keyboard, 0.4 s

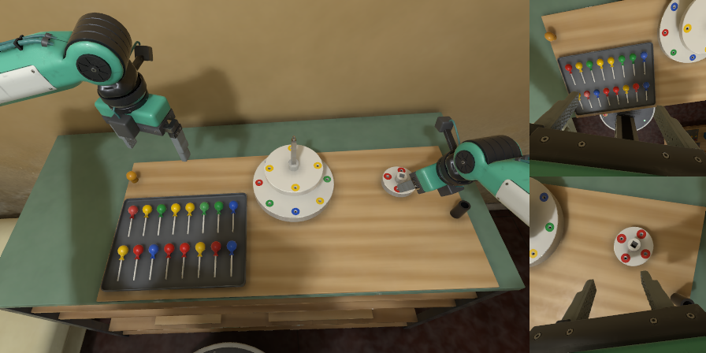R 318 623 380, -13 92 36, 93 -1 36, 65. L -237 437 365, 0 100 0, 95 0 -31, 110. Base. Camera 763, -6 83 55, 100 7 0

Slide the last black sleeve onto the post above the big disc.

R> d89 f9 s23 k6 e15 l1 x1
